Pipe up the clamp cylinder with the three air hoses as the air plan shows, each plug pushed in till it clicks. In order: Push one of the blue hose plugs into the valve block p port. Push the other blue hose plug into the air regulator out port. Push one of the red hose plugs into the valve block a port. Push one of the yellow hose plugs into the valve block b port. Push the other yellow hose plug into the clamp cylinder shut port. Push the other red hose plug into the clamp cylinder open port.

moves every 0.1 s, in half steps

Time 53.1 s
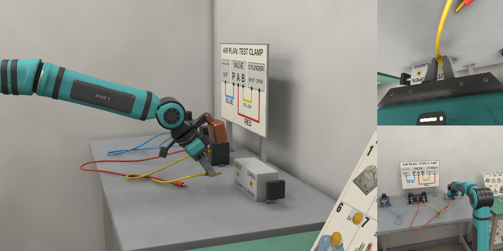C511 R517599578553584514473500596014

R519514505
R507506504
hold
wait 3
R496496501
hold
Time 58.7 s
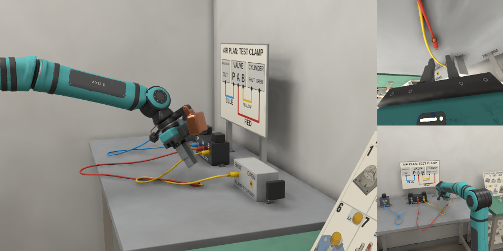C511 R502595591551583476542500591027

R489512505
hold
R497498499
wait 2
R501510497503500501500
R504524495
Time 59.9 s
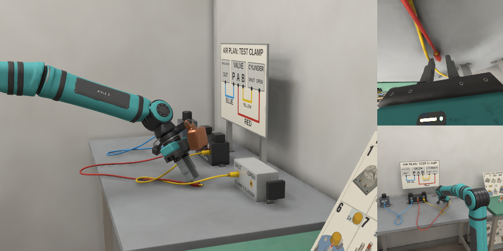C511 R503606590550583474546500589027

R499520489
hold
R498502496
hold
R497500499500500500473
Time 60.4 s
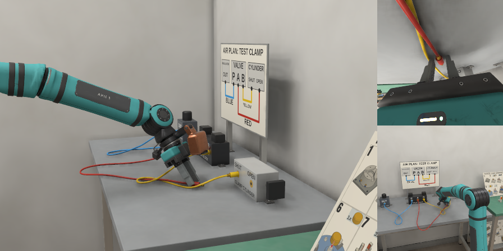C511 R503609588550583475546500589027

hold
hold
hold
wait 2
R502482495
R507464487
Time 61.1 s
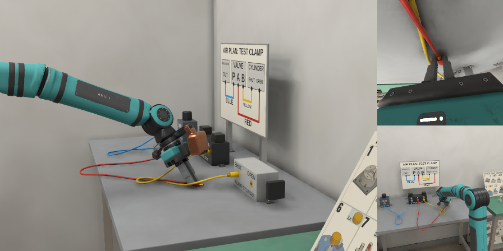C511 R503609588550583474546500589015

R514438475500494500500
R519422459500486500500
R528420432500468500500
R534430409502452499500
R537454396502442499500
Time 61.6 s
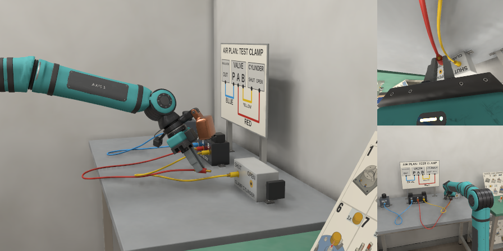C511 R509594575553584485527500596015

R536476398501440497500
R538496405500440498500
R545508411500440498500
R551520424500444498500
R557530449500458498500
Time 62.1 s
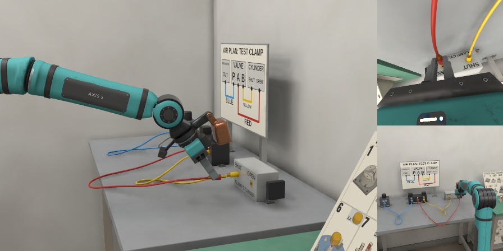C511 R517594557555583508487499599015

R552534475500474500500
R540530496
R526520504498496500500
R511508505
hold
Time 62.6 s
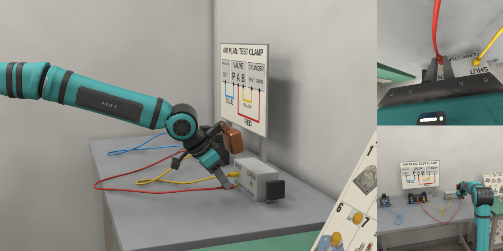C511 R526601554554583514475500597015

hold
hold
R509496504
R522494510
R536494513500498500500
R538496512
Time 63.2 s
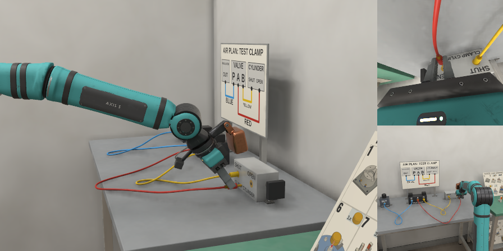C511 R530600555554583514475500597015

R532496510
R527496509
R519494507
R517496505
R519498505
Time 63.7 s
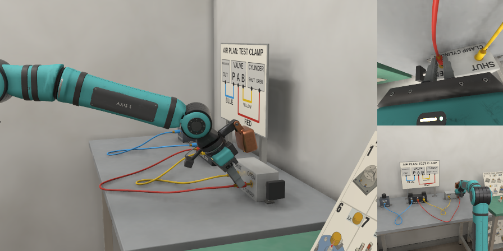C511 R535600557554583514475500597015

R521496508
R521496508
R521496508
R517496507
R519498507
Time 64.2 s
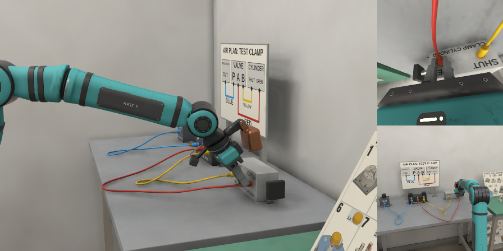C511 R539600558552584514474500597015

R515498504
R508496502
R502498501
R494498498
R492498498
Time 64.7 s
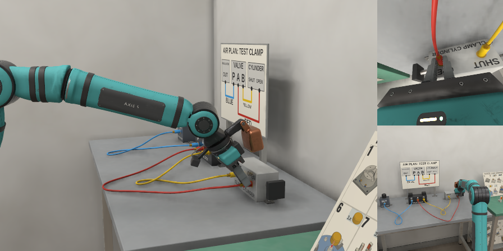C511 R540600558553583514474500597015

hold
hold
R494496500500500500517
hold
hold
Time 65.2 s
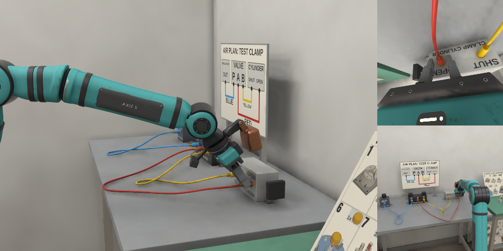C511 R539600558554583515474500597032

hold
hold
hold
R488482497
R477466494
R461442490
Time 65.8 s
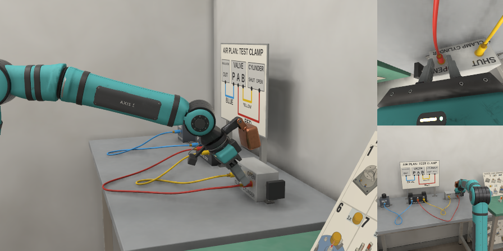C511 R537597557554583515475500597032

R446424486
R430406482499502502500
R416394480499502504500
R405390477498500506500
R401394477499500506500
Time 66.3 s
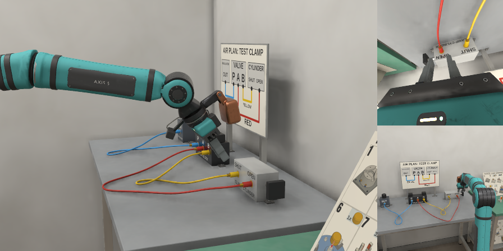C511 R521577553552584514475500597032

R401404477499500506500
R407416478498500506500
R421428480497500505500
R434442483497500505500
R452456488
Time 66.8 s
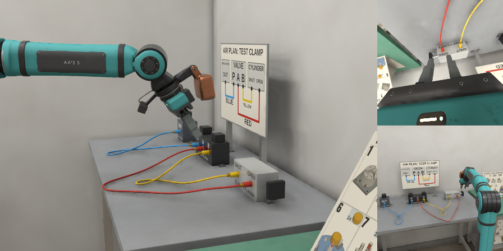C511 R504561549549586512475500597032

R463468493499500504500
hold
R490492499
hold
hold
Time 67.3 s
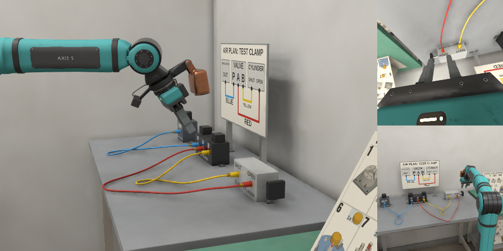C511 R500558548548587512475500597032

hold
hold
hold
hold
hold
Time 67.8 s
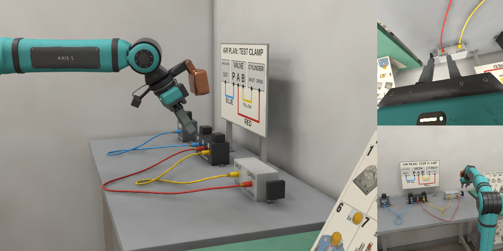C511 R500558548548587512475500597032

done
